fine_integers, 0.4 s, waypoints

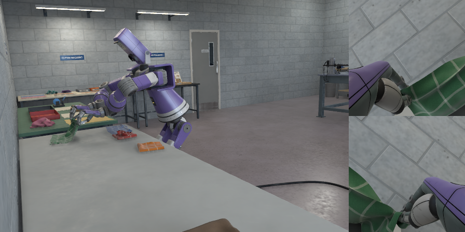R 599 -154 912, 68 0 -73, 73 5 68, 0, tips 19 44 125, 22 53 127, 6 44 123, -13 47 122. L 591 74 909, 69 0 -72, -72 5 -69, 0, tips 16 -50 121, 22 -57 126, 3 -51 123, -12 -49 122. Base. Camera 905 1916 1257, -47 -86 -18, -87 48 -5
59922,-15358,91171,17271,18183,6812,0,1923,4380,12470,2156,5330,12654,636,4364,12269,-1265,4654,12189,59058,7404,90884,-17209,18186,-6892,0,1610,-5006,12051,2157,-5746,12648,347,-5094,12338,-1238,-4923,12185,0,0,0

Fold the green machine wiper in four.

55519,-15364,88271,16965,17863,7167,0,1975,7766,10567,1866,2777,11386,477,3964,11986,-1265,4735,12190,54694,7378,87951,-16840,17822,-7307,0,1951,-7195,10777,1945,-3334,11543,419,-4595,12062,-1238,-4992,12184,-95,2,-1
